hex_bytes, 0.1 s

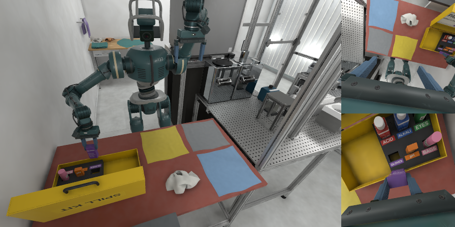R -408 685 582, 3 98 -21, -99 0 -16, 43. L 91 237 734, 0 100 0, -95 0 -31, 110. Base. Camera 843, 2 60 80, 100 -4 0

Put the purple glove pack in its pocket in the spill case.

87F7FC82D81D7FC780B24800800800800800800000800800800
